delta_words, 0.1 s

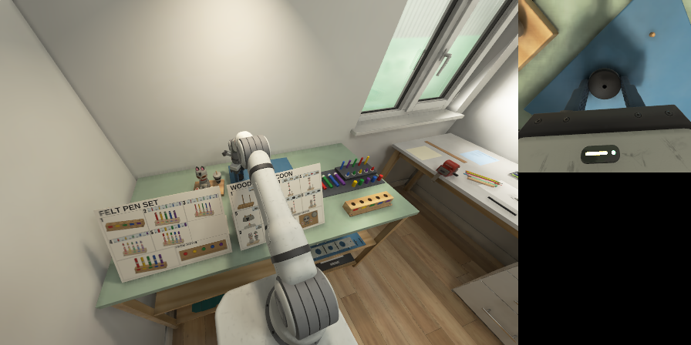R -119 732 756, 1 100 -1, 39 1 92, 51. Base. Camera 755, 0 68 73, 100 0 0

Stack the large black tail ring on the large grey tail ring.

R up 5 close 9 B500500500
